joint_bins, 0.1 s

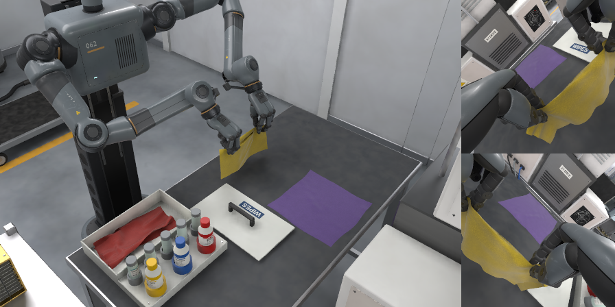R joints 48 7 -66 92 12 -84 66, 508 172 140, 0 0 -100, 96 28 0, 0, tips 15 35 123, 24 49 124, 6 50 124, -14 43 56. L joints 26 101 -61 129 32 -33 70, 490 331 136, 0 0 -100, -100 9 0, 0, tips 17 -36 125, 24 -50 125, 6 -49 125, -14 -43 56. Torso joints 731. Base. Camera 1355 -593 1039, -58 52 -63, 67 74 0

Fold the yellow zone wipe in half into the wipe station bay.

128 130 131 134 129 124 126 0 128 128 128 128 128 128 128 128 128 128 128 128 131 131 130 133 133 125 127 0 128 128 128 128 128 128 128 128 128 128 128 128 128 128 128 128
